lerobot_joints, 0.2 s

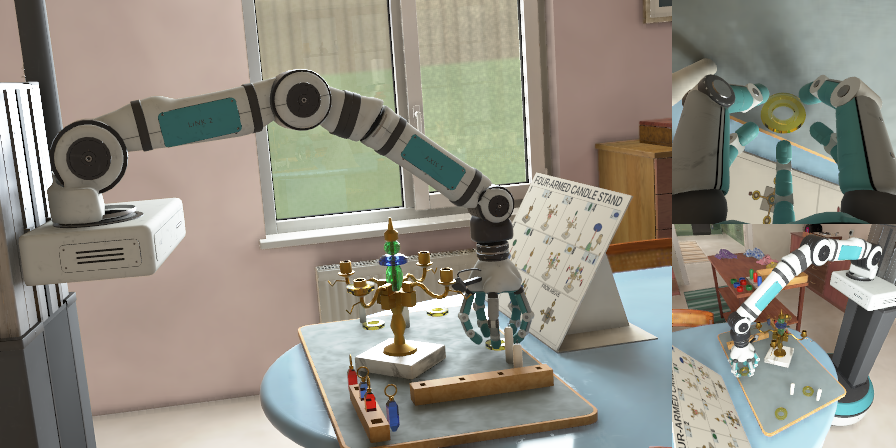R joints -12 74 54 0 52 -61, 737 150 40, 0 0 -100, 28 96 0, 58, tips 0 -37 147, 35 -11 147, 22 30 147, -22 30 147, -34 -11 147. Torso joints 707. Base. Camera 434 -1369 543, 1 99 -17, 100 -3 -9
{"j1.pos": -12.5, "j2.pos": 74.1, "j3.pos": 54.1, "j4.pos": 0.0, "j5.pos": 51.8, "j6.pos": -61.1, "grip.pos": 36, "thumb_x.pos": 0.0, "thumb_y.pos": -36.6, "thumb_z.pos": 147.0, "index_x.pos": 34.5, "index_y.pos": -11.1, "index_z.pos": 146.7, "middle_x.pos": 21.6, "middle_y.pos": 29.7, "middle_z.pos": 146.7, "ring_x.pos": -21.8, "ring_y.pos": 29.8, "ring_z.pos": 146.9, "little_x.pos": -34.4, "little_y.pos": -11.0, "little_z.pos": 146.8, "t1.pos": 706.9, "forward.pos": 0.0, "left.pos": 0.0, "turn_left.pos": 0.0}

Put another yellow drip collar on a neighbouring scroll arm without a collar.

{"j1.pos": -12.3, "j2.pos": 75.4, "j3.pos": 53.3, "j4.pos": 0.4, "j5.pos": 51.2, "j6.pos": -62.0, "grip.pos": 36, "thumb_x.pos": 0.0, "thumb_y.pos": -35.8, "thumb_z.pos": 146.9, "index_x.pos": 34.0, "index_y.pos": -11.6, "index_z.pos": 146.6, "middle_x.pos": 21.7, "middle_y.pos": 29.8, "middle_z.pos": 146.7, "ring_x.pos": -21.2, "ring_y.pos": 29.8, "ring_z.pos": 146.8, "little_x.pos": -34.3, "little_y.pos": -11.1, "little_z.pos": 146.7, "t1.pos": 706.9, "forward.pos": 0.0, "left.pos": -0.1, "turn_left.pos": 0.0}
